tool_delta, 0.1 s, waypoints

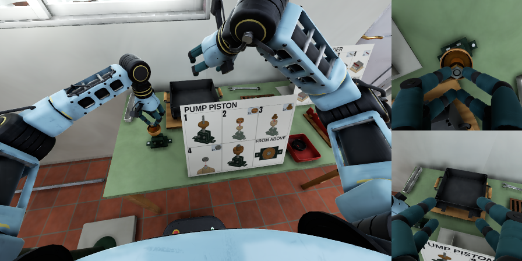R 32 208 401, -26 70 67, 93 0 36, 57, tips 19 -37 131, 19 37 131, -19 37 131, -19 -37 131. L -174 430 377, 0 100 0, -96 0 27, 12, tips 19 14 130, 19 -14 130, -19 -6 128, -19 6 128. Base. Camera 1377, 0 80 60, 100 0 0

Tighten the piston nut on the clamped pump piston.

R500499500500500500499t500500500i500500500m500500500r500500499 L510484500500500624488t500494498i500512495m500504498r500496498 B500501499
